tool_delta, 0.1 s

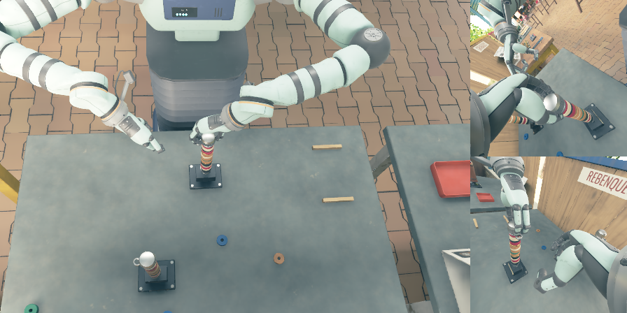R -110 869 457, 39 88 26, 56 0 -83, 28, tips 13 11 90, 13 67 92, 5 37 63. L 17 883 470, 0 100 0, 99 0 14, 33, tips 12 -15 105, 20 -61 106, 6 -61 106. Base. Camera 1142, 9 90 43, 100 -10 0

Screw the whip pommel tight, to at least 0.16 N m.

R500500500500500500501t500500500i500500500m500500500 L500500500500500500482t503470490i498511497m499512495 B500500500
